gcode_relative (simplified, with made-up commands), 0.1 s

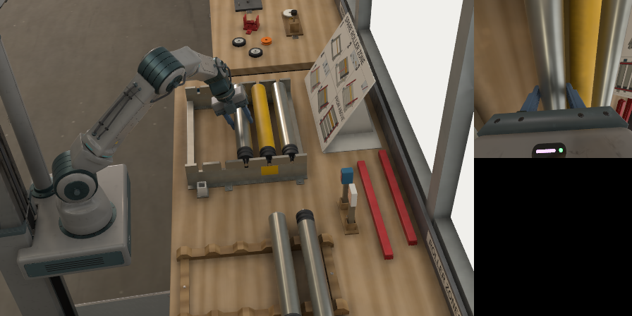R 553 323 69, 35 -2 -94, 94 -7 35, 50. Base. Camera 409 -1333 1367, 5 75 -66, 99 -13 -7

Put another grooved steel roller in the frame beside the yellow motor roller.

G91 G1 X0.2 Y-0.1 Z-2.1 A0.0 B0.0 C0.0 S39.3
